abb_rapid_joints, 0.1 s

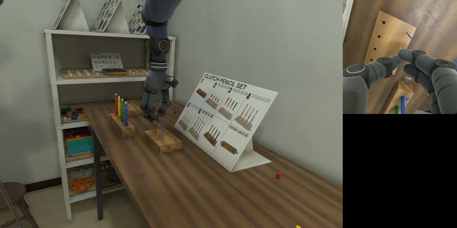R joints 118 38 -124 120 -66 10 -21, 664 -197 124, 1 0 -100, -99 -16 -1, 0, tips 0 -10 175, 15 6 174, -15 17 178. Torso joints 627. Base. Camera 178 -846 412, 62 72 -32, 77 -64 5
MoveAbsJ [117.7,37.7,-123.8,119.9,-65.6,10.3,-21.0], vmax, fine, tool0;
g_MoveTo 0.0;
Set_thumb [0.0,-9.9,175.4];
Set_index [15.2,5.6,174.5];
Set_middle [-15.2,17.4,178.1];
Set_torso [627.3];
Set_base [0.0,0.0,0.0];

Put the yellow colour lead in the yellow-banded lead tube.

MoveAbsJ [118.7,37.7,-124.1,120.2,-65.6,11.0,-20.8], vmax, fine, tool0;
g_MoveTo 0.2;
Set_thumb [0.0,-8.9,175.0];
Set_index [15.2,3.5,173.4];
Set_middle [-15.2,17.2,178.1];
Set_torso [628.4];
Set_base [-0.2,0.2,0.0];
